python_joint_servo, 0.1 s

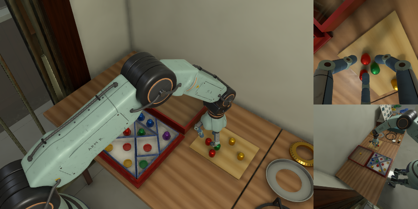R joints 14 52 74 3 47 50, 575 -151 56, 0 0 -100, 40 -91 0, 44, tips 0 -30 146, 26 15 147, -26 15 147. Torso joints 276. Base. Camera -8 -378 920, 50 44 -75, 65 -76 -1
arm.servo_j([0.246, 0.909, 1.284, 0.047, 0.819, 0.878])
arm.gripper.move(0.044)
arm.move_thumb(0.000, -0.030, 0.146)
arm.move_index(0.026, 0.015, 0.147)
arm.move_middle(-0.026, 0.015, 0.147)
torso.move(0.276)
base.move(0.000, 0.000, 0.000)

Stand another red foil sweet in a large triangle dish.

arm.servo_j([0.245, 0.919, 1.284, 0.047, 0.809, 0.879])
arm.gripper.move(0.038)
arm.move_thumb(0.000, -0.025, 0.146)
arm.move_index(0.021, 0.012, 0.147)
arm.move_middle(-0.022, 0.013, 0.147)
